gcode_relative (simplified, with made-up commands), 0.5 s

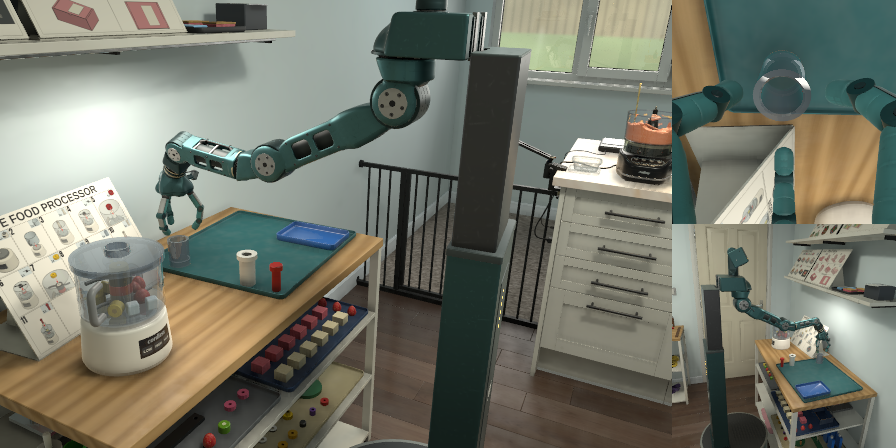R 704 -46 121, 0 0 -100, -87 50 0, 74, tips 0 -45 152, 39 23 153, -39 22 152. Base. Camera -258 1192 699, 35 -87 -35, -93 -38 2

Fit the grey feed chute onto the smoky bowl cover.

G91 G1 X0.3 Y-0.2 Z-33.4 A0.5 B-0.1 C0.0 S73.9
